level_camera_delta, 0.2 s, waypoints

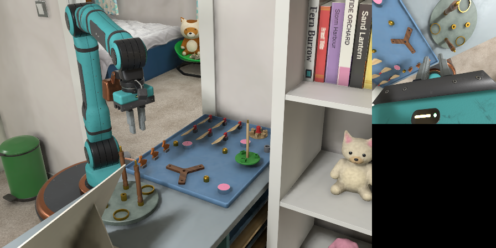R -173 503 1085, 0 100 0, -78 0 -62, 23. Camera 1494, -2 42 91, 100 6 0

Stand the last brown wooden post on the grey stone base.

R570485540500479500517
